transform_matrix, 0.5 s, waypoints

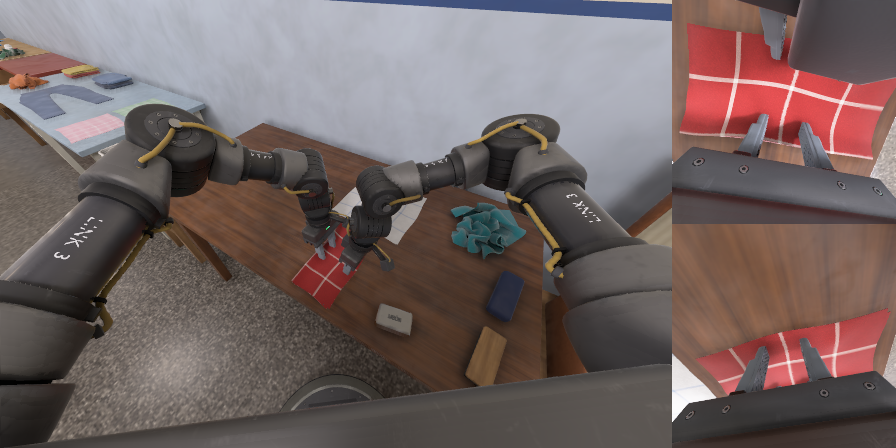R 465 -88 144, 10 12 -99, -76 65 0, 44. L 524 -20 142, -10 -12 -99, -76 66 0, 44. Base. Head -6 49. Camera 128 -8 712, 66 -7 -75, -10 -100 0
right matrix: -0.645 -0.757 0.103 0.465 -0.747 0.654 0.125 -0.088 -0.162 0.004 -0.987 0.144; gripper: 0.044
left matrix: -0.647 -0.756 -0.104 0.524 -0.746 0.655 -0.119 -0.020 0.158 0.001 -0.987 0.142; gripper: 0.044
base: 0.000 0.000 0.000
head: -0.099 0.851

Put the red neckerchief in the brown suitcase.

right matrix: -0.645 -0.757 0.104 0.465 -0.747 0.653 0.125 -0.088 -0.162 0.003 -0.987 0.134
left matrix: -0.646 -0.756 -0.103 0.523 -0.747 0.655 -0.119 -0.020 0.157 0.000 -0.988 0.133
